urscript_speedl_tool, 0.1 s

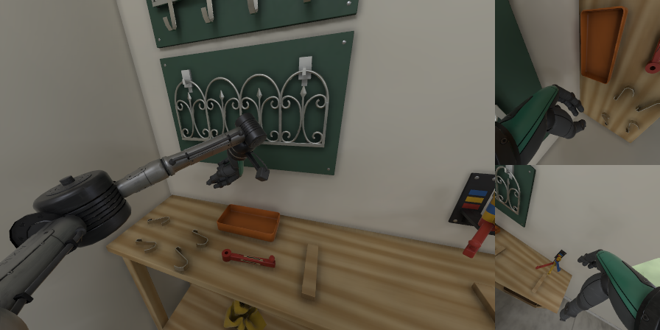R 441 -96 96, 0 100 0, 35 0 94, 96, tips 15 -12 123, 21 106 124, 4 106 125, -13 107 122, -28 104 102. L -122 276 496, -86 52 3, -37 -58 -73, 13, tips 15 -33 125, 24 -61 125, 6 -61 125, -10 -41 66, -22 -39 60. Base. Head 21 14. Camera 467, -3 41 91, 100 7 0

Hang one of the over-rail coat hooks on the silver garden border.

speedl(in_tool([0.000, 0.000, 0.000, 0.00, 0.00, 0.00]), a=5) # right
rq_move(0) # right
set_thumb([0.000, 0.000, 0.000]) # right
set_index([0.000, 0.000, 0.000]) # right
set_middle([0.000, 0.000, 0.000]) # right
set_ring([0.000, 0.000, 0.000]) # right
set_little([0.000, 0.000, 0.000]) # right
speedl(in_tool([0.026, -0.003, 0.097, 0.28, 0.77, -0.51]), a=5) # left
rq_move(219) # left
set_thumb([0.000, 0.000, 0.000]) # left
set_index([0.000, 0.000, 0.000]) # left
set_middle([0.000, 0.000, 0.000]) # left
set_ring([0.000, 0.000, 0.000]) # left
set_little([0.000, 0.000, 0.000]) # left
set_base([0.000, 0.000, 0.00])
set_head([0.00, 0.00])
